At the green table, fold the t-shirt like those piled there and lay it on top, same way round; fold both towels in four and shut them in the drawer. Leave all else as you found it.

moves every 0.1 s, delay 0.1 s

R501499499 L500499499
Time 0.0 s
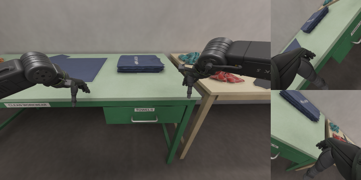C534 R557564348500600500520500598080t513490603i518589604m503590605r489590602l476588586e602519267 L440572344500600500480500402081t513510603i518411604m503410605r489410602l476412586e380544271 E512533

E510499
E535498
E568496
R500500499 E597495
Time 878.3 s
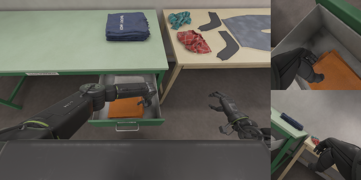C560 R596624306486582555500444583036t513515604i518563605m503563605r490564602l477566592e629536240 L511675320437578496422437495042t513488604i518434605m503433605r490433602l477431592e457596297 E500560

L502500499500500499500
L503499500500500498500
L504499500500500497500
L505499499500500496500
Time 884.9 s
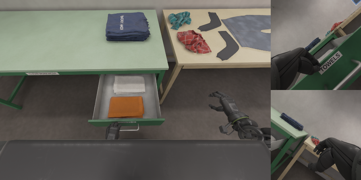C560 R596624306486582555500444583036t513515604i518563605m503563605r490564602l477566592e629536241 L478656280511581558491559420000t512464604i518457606m503459605r490457602l476457592e419602191 E500560

L499519500
hold
hold
hold
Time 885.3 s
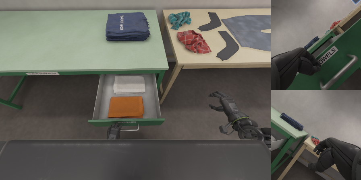C560 R597624306486582555500444583036t513515604i518563605m503563605r490564602l477566592e629536241 L478662280511581558491559420000t512465604i518457606m503459605r490457602l476457592e419604194 E500560

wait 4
L499501500
hold
hold
hold
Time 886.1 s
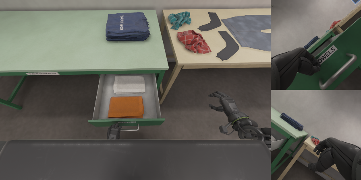C560 R596624306486582555500444583036t513515604i518563605m503563605r490564602l477566592e629536241 L478662280511581558491559419000t512465604i518457606m503459605r490457602l476457592e419604194 E500560

L499500505
L499501509
L499501513e505505503
L499501514e506506503
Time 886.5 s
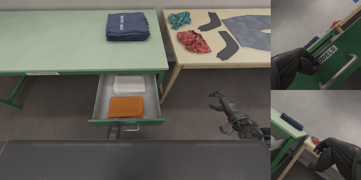C560 R596624306486582555500444583036t513515604i518563605m503563605r490564602l477566592e629536241 L478663281511581558491559419000t512465604i518457606m503459605r490457602l476457592e420605195 E500560

L499501515e506506504
L499500516e505506505
L498501519501500499500e506508507
L498501523501500500500m500497501e507509509
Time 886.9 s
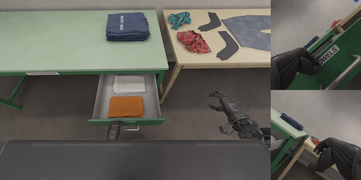C560 R596624307486582556500444583036t513515604i518563605m503563605r490564602l477566592e629536242 L478663286511581558491559420000t513465604i518457605m503463604r490461600l476457592e421606196 E500560

L498501525502499500500
L499501525
L499501525502499500500
L499501526
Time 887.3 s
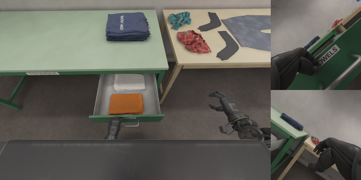C560 R597624306486582556500444583036t513515604i518563605m503563605r490564602l477566592e629536241 L477663292510579560492561421000t513466604i518457605m504463603r490462600l476457592e423609198 E500560

L499501526501499500500
L500501527501499500500r499496502
L500501528502499500500
L500501528
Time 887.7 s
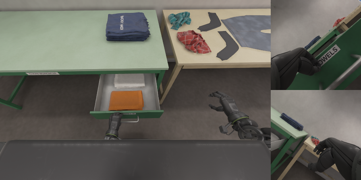C560 R597624307486582556500444583036t513515604i518563605m503563605r490564602l477566592e629536241 L477663298510578561493562422000t513466604i518457605m504463603r490462600l476457592e426612202 E500560

L500501529502500500500
L500501529
L500501529502499500500
L500501529
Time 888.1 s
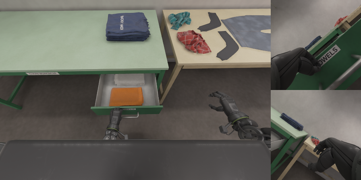C560 R597624307486582556500444583036t513515604i518563605m503563605r490564602l477566592e629536241 L477663306509577563493564423000t513466604i518457605m504464603r490462600l476457592e428615206 E500560

L501501529502499500500t500496498
L501501529m499495502
L501501529502500500500i500503499
L501501529
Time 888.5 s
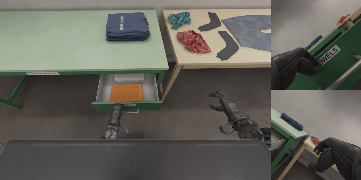C560 R597624306486582556500444583036t513515604i518563605m503563605r490564602l477566592e629536241 L478663314508576565495565425000t513466604i518458605m504464603r490462600l476457592e430618211 E500560

L501501528501499500500
L500500528501499500500
L500500528501499500500
L501500528
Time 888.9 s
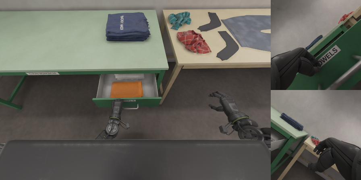C560 R597624306486582556500444583036t513515604i518563605m503563605r490564602l477566592e629536241 L478663321507574566496567426000t513466604i518458605m504464602r490462600l476457592e433620217 E500560

L501500528501500501500
L501500528501500501500
L501500528e500505527
L501500528501499500500t501496499e500505528
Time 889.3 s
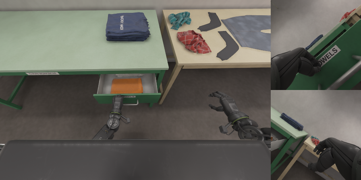C560 R597624306486582556500444583036t513515604i518563605m503563605r490564602l477566592e629536241 L478663329506574567496568426000t513466604i518458605m504464602r490462600l476457592e435622222 E500560

L501500529
L501501529501499501500
L501500529e502503527
L501500528501500501500e498502530
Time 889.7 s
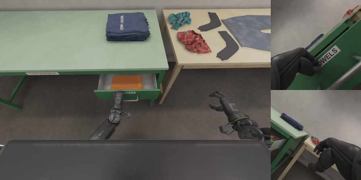C560 R597624306486582555500444583036t513515604i518563605m503563605r490564602l477566592e629536241 L478663336505573568497568427000t513466604i518459605m504464602r490461601l476457592e435623230 E500560

L501500528501500500500e498501529
L500500528501500500500
L500500528501499500500
L501500527e503499527
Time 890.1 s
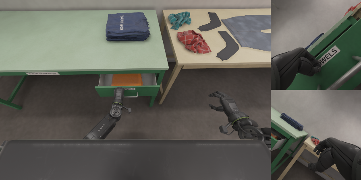C560 R597624306486582555500444583036t513515604i518563605m503563605r490564602l477566592e629536241 L478663344504572569497569428000t513467604i518459605m504464602r490461601l476457592e435624237 E500560

L501500526501499501500t500496498e499498528
L501500525e499497528
L500500524i500501500
L500500523501500500500
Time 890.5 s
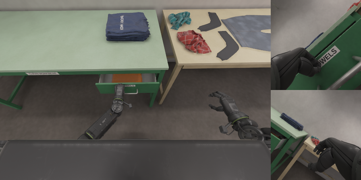C560 R597624306486582555500444583036t513515604i518563605m503563605r490564602l477566592e629536241 L478663351503571570498570429000t513467604i518459605m504464602r490461601l476457592e435623245 E500560

L500500522501499500500t500496499
L500500521
L500500520
L500500519
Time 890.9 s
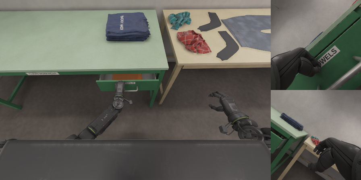C560 R597624306486582555500444583036t513515604i518563605m503563605r490564602l477566592e629536241 L478663357502571571499571429000t513467604i518460605m504464602r490461601l476457592e437623250 E500560

L500500518i500499500
L500500517
L500500516t500496498
L500500515
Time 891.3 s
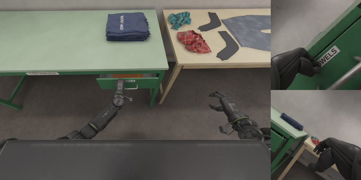C560 R597624306486582555500444583036t513515604i518563605m503563605r490564602l477566592e629536241 L478663361501571571499571429000t513468604i518460605m504464602r490461601l476457592e438622254 E500560

L500500515
L500500514
Lt500496499
hold
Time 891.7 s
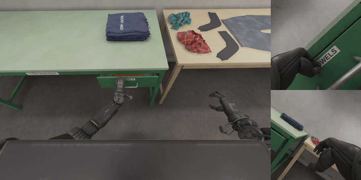C560 R597624306486582555500444583036t513515604i518563605m503563605r490564602l477566592e629536241 L478663365501571571499571429000t512468603i518460605m504464602r490461601l476457592e439622258 E500560

hold
hold
L500500505
L500500507
L500500508
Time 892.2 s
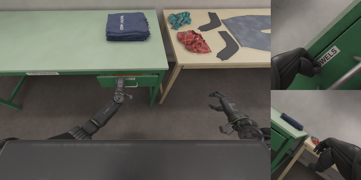C560 R597624306486582555500444583036t513515604i518563605m503563605r490564602l477566592e629536241 L478663365501571571499571429000t512468604i518461605m504464602r490461601l476457592e439621259 E500560

L500500509i501498501
L500500509
L500500509t500497498
L500500509
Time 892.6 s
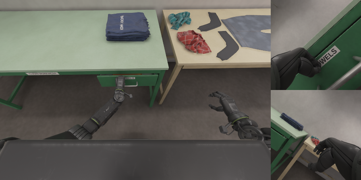C560 R597624306486582555500444583036t513515604i518563605m503563605r490564602l477566592e629536241 L478663367501571571499571429000t513468604i518460605m504464602r490461601l476457592e440621260 E500560

L500500509
L500500509t500497499i500498500
L500500509
hold
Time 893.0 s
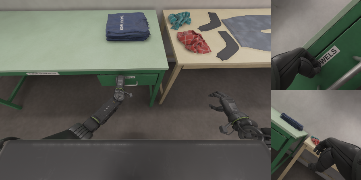C560 R597624306486582555500444583036t513515604i518563605m503563605r490564602l477566592e629536241 L478663369501571571499571429000t513468603i518460605m504464602r490461601l476457592e440621262 E500560

hold
hold
hold
L500500505
L500500507
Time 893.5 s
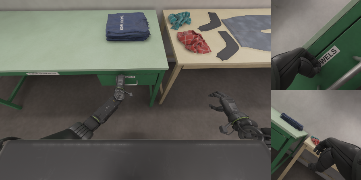C560 R597624306486582555500444583036t513515604i518563605m503563605r490564602l477566592e629536241 L478663370501571571499571429000t513467603i518459604m504464602r490461601l476457592e441620263 E500560

L500500508i500500501
L500500508
L500500508
L499500508
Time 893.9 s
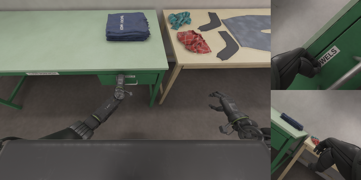C560 R597624306486582555500444583036t513515604i518563605m503563605r490564602l477566592e629536241 L478663371501571571499571429000t513468603i518460605m504464602r490460601l476457592e441620264 E500560

hold
L500500506i500499500
hold
Lm500495503
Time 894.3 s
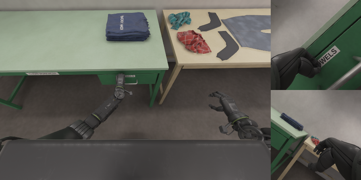C560 R597624306486582555500444583036t513515604i518563605m503563605r490564602l477566592e629536241 L478663372501571571499571429000t513468603i518460605m504465602r490461601l476457592e441620265 E500560

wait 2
L499500505
L499500506
hold
L499501507m499494503
L499501508
L499501508
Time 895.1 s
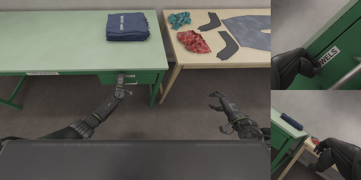C560 R596624307486582556500444583036t513515604i518563605m503563605r490564602l477566592e629536241 L478663372501570571499571430000t513469603i518461604m504466602r490462600l476457592e441619266 E500560

L499501508
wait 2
L497498496m499492504
L496494484498501500500
L495491473
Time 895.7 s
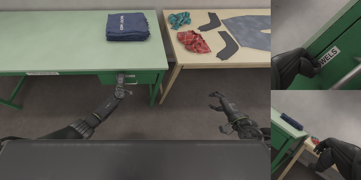C560 R596624306486582556500444583036t513515604i518563605m503563605r490564602l477566592e629536241 L478663372501570571499571430000t513469603i518461604m504466602r490462600l476457592e441619266 E500560

L494489464498501501500e482509463
L494488459498500500500m500499500e480507463
L495488461498500500500t502485494i499508497m500504498
L497492472t504473484i498515492m501508495
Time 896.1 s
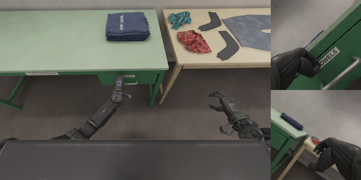C560 R596624306486582555500444583036t513515604i518563605m503563605r490564602l477566592e629536240 L476660362501572569498569428000t512467603i518458605m503459605r490458602l476457592e437622254 E500560

L498495484t505471482i498517491m501508495
Lt503482490i498512494m501505497
Lt502492496i500507497m501503499
Lt502501500i501502500m501501500
